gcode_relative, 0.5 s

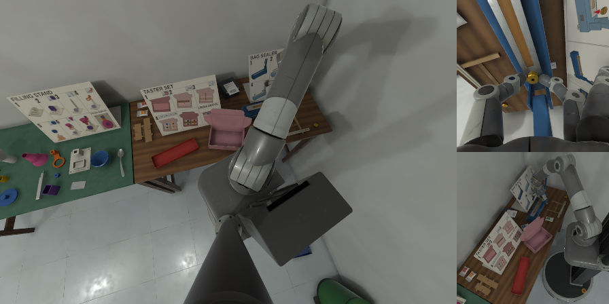R 410 -520 105, -12 -16 -98, 81 -58 0, 24, tips 0 -25 176, 30 121 160, 0 22 178, -30 123 158. Camera -10 128 913, 31 -19 -93, -51 -86 0

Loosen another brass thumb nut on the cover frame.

G91 G1 X-0.3 Y0.8 Z-1.0 A-0.2 B0.2 C36.5 S4.8
M100 (thumb) 0.0 9.9 -2.8
M100 (index) 0.0 -15.2 12.0
M100 (middle) 0.0 -14.7 -5.2
M100 (ring) 0.0 -14.3 11.3
